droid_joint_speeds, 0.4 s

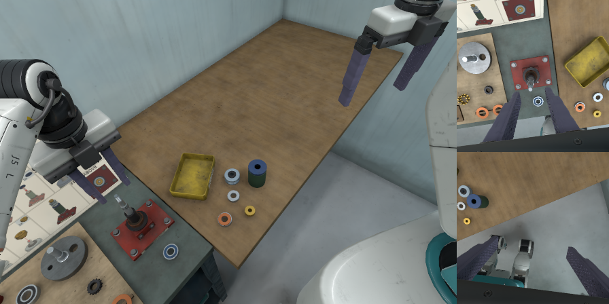R joints 151 27 -122 87 -39 97 -133, 409 -161 317, 0 0 -100, 0 -100 0, 128. L joints 134 64 -112 88 -72 109 -127, 430 421 223, -1 0 -100, 50 -87 0, 46. Torso joints 307. Base. Camera 95 249 658, 61 -16 -78, -31 -95 -6

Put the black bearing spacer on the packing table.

[0.00, 0.00, 0.00, 0.00, 0.00, 0.00, 0.00, 0.00, -0.23, 0.18, -0.04, 0.21, -0.15, -0.26, 0.01, 0.64, 0.000, 0.000, 0.000, 0.000]
